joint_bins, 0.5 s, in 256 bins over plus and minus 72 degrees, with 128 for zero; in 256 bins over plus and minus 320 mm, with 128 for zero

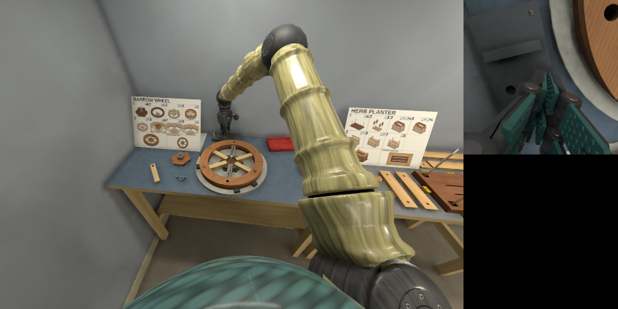R joints 119 17 10 71 -22 -51 -25, 916 -348 45, 0 0 -100, -49 87 0, 2. Torso joints 650. Base. Head -24 43. Camera 126 -35 646, 67 -30 -68, -41 -91 0

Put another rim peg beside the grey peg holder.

128 128 128 128 128 128 128 0 128 128 128 128 128 128
